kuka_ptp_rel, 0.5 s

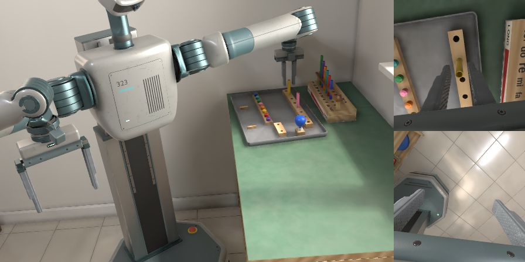R joints 101 68 -77 132 -71 105 -114, 413 -343 288, 0 0 -100, 0 -100 0, 128. L joints 112 66 90 86 79 70 1, -59 828 93, 0 0 -100, 47 88 0, 32. Torso joints 672. Base. Camera 1252 -414 833, -78 42 -48, 52 84 -12

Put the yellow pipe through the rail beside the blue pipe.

L: PTP_REL {A1 0.10, A2 -0.26, A3 -1.16, A4 -0.04, A5 -0.12, A6 1.13, A7 0.14}
L: GRIP(0.0)
